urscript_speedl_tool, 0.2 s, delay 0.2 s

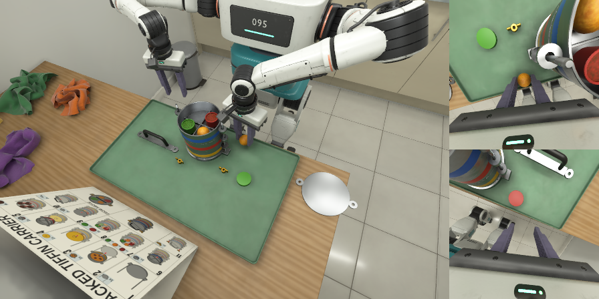R -230 597 627, 0 100 0, -97 0 23, 55. L 21 643 429, 0 100 0, -80 0 60, 36. Base. Camera 679, -6 85 52, 100 7 0

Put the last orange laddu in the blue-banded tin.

speedl(in_tool([0.000, 0.000, 0.000, 0.00, 0.00, 0.00]), a=5) # right
rq_move(146) # right
speedl(in_tool([0.005, 0.009, -0.257, 0.01, 0.00, -0.05]), a=5) # left
rq_move(190) # left
set_base([0.000, 0.000, 0.00])
